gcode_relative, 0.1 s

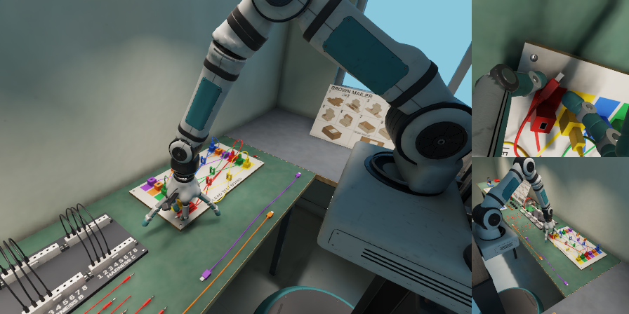R 569 128 792, 11 2 -99, 77 -63 7, 90, tips 0 -20 147, 111 -36 130, 12 17 147, -69 95 129, -110 -36 131. Base. Camera 162 532 1367, 41 -74 -54, -85 -52 7

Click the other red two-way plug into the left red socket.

G91 G1 X-3.3 Y0.1 Z-0.3 A0.1 B-0.2 C-3.9 S89.6
